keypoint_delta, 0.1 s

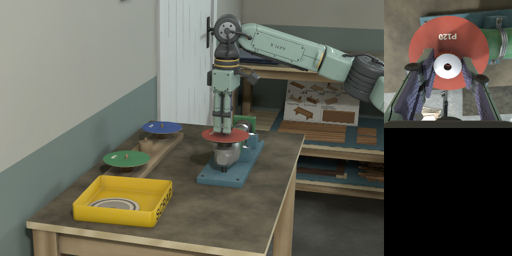R 90 452 1534, 0 100 0, 34 0 94, 38. Base. Camera 604, 0 29 96, 100 -1 0

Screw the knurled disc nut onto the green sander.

R500503501503500507497500490 B500500500
